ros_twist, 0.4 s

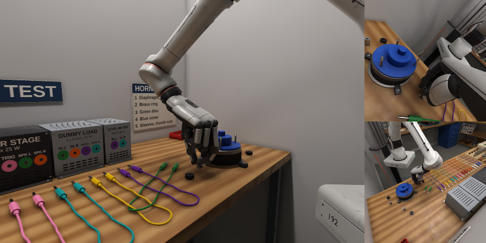R 396 -325 842, -1 1 -100, -91 42 1, 5, tips 21 54 176, 34 80 179, 9 81 179, -14 57 88, -30 56 79. Base. Camera 422 260 1038, 4 -99 -14, -100 -4 0

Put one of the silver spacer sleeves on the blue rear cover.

twist: {linear: {x: -0.030, y: -0.026, z: 0.184}, angular: {x: 0.00, y: 0.00, z: 0.00}}
gripper: {position: 0.000}
thumb: {thumb_x: 0.000, thumb_y: 0.000, thumb_z: 0.000}
index: {index_x: 0.000, index_y: 0.000, index_z: 0.000}
middle: {middle_x: 0.000, middle_y: 0.001, middle_z: -0.002}
ring: {ring_x: 0.001, ring_y: 0.003, ring_z: -0.009}
little: {little_x: -0.002, little_y: 0.003, little_z: -0.008}
cmd_vel: {linear: {x: 0.000, y: 0.000}, angular: {z: 0.000}}
